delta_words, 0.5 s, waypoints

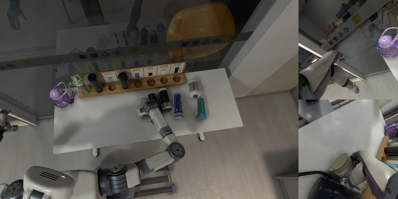R -27 1379 426, 29 91 29, -92 35 -17, 59, tips 16 10 125, 21 84 125, 4 84 126, -12 83 121, -27 79 109. L -823 1127 297, -13 97 18, 37 22 -90, 96, tips 15 12 123, 21 -106 124, 4 -106 125, -13 -107 122, -28 -104 102. Base. Camera 2177, 0 93 36, 100 0 0

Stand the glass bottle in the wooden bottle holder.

R left 41 up 60 away 57 tipaway 7 cw 32 tipleft 24 close 14t501536492i499479497m501486498r500495500l500500500 L right 0
